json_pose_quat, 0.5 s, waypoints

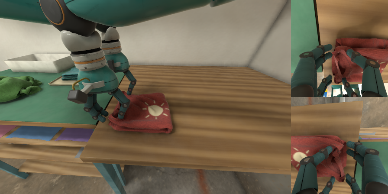R 391 129 42, 0 -8 -100, -6 100 -8, 36, tips 0 -27 146, 12 26 147, -12 26 146. L 513 134 45, 0 -7 -100, 6 -100 7, 36, tips 0 27 145, 12 -26 147, -12 -26 146. Base. Head 6 36. Camera 196 8 255, 81 8 -58, 10 -100 0
{"right": {"position": [0.391, 0.129, 0.042], "rotation": [0.000, -0.028, 0.999, -0.039], "gripper": 0.036, "thumb": [0.000, -0.027, 0.146], "index": [0.012, 0.026, 0.147], "middle": [-0.012, 0.026, 0.146]}, "left": {"position": [0.513, 0.134, 0.045], "rotation": [0.036, 0.999, 0.031, -0.002], "gripper": 0.036, "thumb": [0.000, 0.027, 0.145], "index": [0.012, -0.026, 0.147], "middle": [-0.012, -0.026, 0.146]}, "base": [0.000, 0.000, 0.000], "head": [0.099, 0.621]}

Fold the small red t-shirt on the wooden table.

{"right": {"position": [0.388, 0.151, 0.032], "rotation": [0.003, -0.028, 0.994, -0.104], "thumb": [0.000, -0.026, 0.146], "index": [0.012, 0.025, 0.147], "middle": [-0.012, 0.024, 0.147]}, "left": {"position": [0.517, 0.150, 0.035], "rotation": [0.099, 0.995, 0.030, 0.000]}, "head": [0.094, 0.621]}
